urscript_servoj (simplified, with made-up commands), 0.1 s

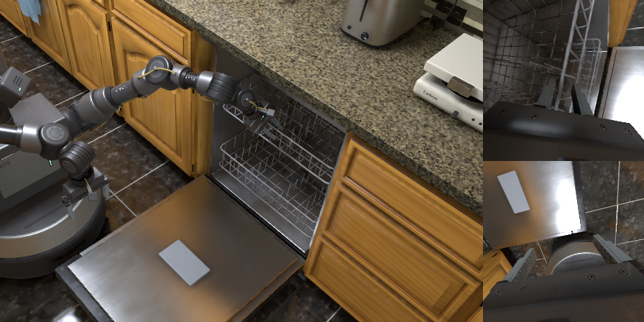R joints 155 -12 -133 86 -27 67 -158, 455 41 376, 0 0 -100, 0 -100 0, 110. L joints -41 144 27 49 -67 15 86, 637 679 414, 42 51 -75, 0 -83 -56, 32. Torso joints 25. Camera 1345 -335 1570, -44 52 -73, 71 70 8
right: servoj([2.7088, -0.2059, -2.3189, 1.4974, -0.4736, 1.1610, -2.7545])
right: rq_move(0)
left: servoj([-0.7077, 2.5134, 0.4687, 0.8511, -1.1671, 0.2614, 1.5049])
left: rq_move(180)
set_torso([0.025])

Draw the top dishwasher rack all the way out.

left: servoj([-0.7040, 2.5132, 0.4691, 0.8551, -1.1696, 0.2603, 1.5058])
left: rq_move(254)
